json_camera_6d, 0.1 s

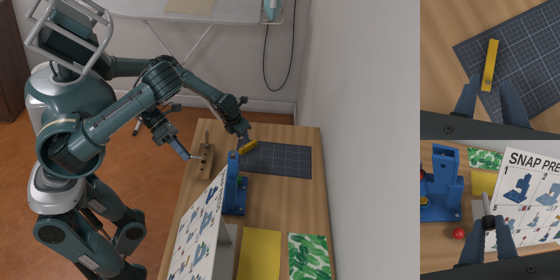R -76 50 1453, 65 76 3, -10 13 -99, 15. L 128 -13 1800, 33 56 76, 65 46 -61, 29. Base. Camera 1173, 1 -79 -61
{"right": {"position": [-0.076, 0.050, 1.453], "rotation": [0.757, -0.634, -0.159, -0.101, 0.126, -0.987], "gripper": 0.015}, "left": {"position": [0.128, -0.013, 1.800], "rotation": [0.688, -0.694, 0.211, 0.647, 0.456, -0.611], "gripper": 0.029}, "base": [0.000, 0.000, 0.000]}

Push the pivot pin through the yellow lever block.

{"right": {"position": [-0.076, 0.049, 1.453], "rotation": [0.757, -0.634, -0.159, -0.101, 0.126, -0.987], "gripper": 0.000}, "left": {"position": [0.134, 0.000, 1.814], "rotation": [0.674, -0.700, 0.236, 0.674, 0.450, -0.586], "gripper": 0.029}, "base": [0.000, 0.000, 0.000]}
